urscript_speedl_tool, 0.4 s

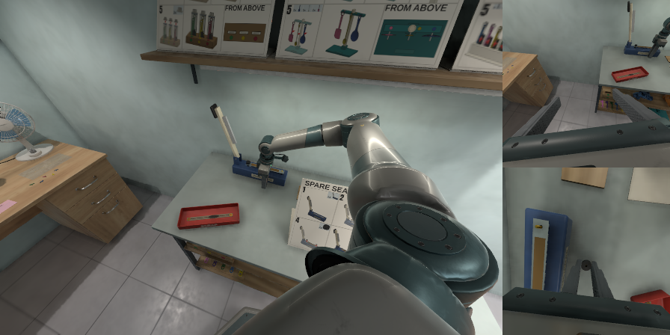R 74 690 603, 0 100 0, -32 0 -95, 24. L -594 389 79, 8 64 77, 100 -9 -4, 128. Base. Head -36 43. Camera 732, 0 68 73, 100 0 0

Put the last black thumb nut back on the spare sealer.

speedl(in_tool([0.015, -0.010, -0.122, 0.00, 0.00, -1.70]), a=5) # right
rq_move(227) # right
speedl(in_tool([0.000, 0.000, 0.000, 0.00, 0.00, 0.00]), a=5) # left
rq_move(0) # left
set_base([0.000, 0.000, 0.000])
set_head([0.00, 0.00])
